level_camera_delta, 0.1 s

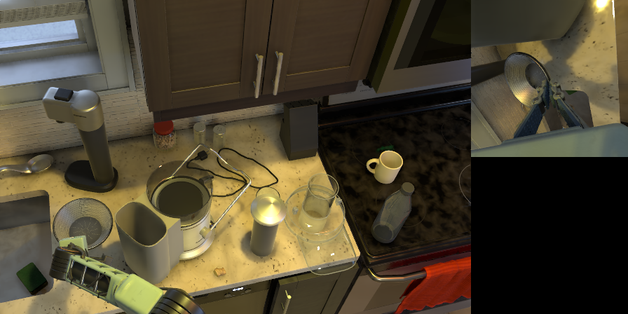R -365 1380 690, -11 83 55, 16 56 -81, 3. Base. Camera 1553, 4 80 60, 100 -5 0

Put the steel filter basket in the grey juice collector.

R502439501501499500497
